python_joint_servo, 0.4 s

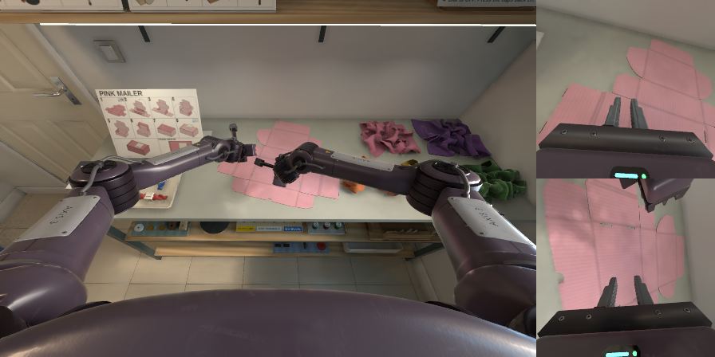R joints 65 25 -91 83 -43 -47 49, 606 -47 941, 60 4 -80, 79 -22 57, 30. L joints 65 21 -93 57 -21 -21 109, 732 88 926, 68 -19 -71, -8 -98 18, 17. Torso joints 861. Base. Head 0 54. Camera 130 0 1562, 58 0 -82, 0 -100 0
right.servo_j([1.137, 0.436, -1.588, 1.456, -0.745, -0.816, 0.857])
right.gripper.move(0.030)
left.servo_j([1.140, 0.371, -1.628, 0.990, -0.359, -0.372, 1.899])
left.gripper.move(0.017)
torso.move(0.861)
base.move(0.000, 0.000, 0.000)
head.move(0.000, 0.951)

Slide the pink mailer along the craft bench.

right.servo_j([1.087, 0.375, -1.670, 1.318, -0.574, -0.770, 0.766])
right.gripper.move(0.000)
left.servo_j([1.089, 0.292, -1.671, 0.844, -0.274, -0.315, 1.881])
left.gripper.move(0.000)
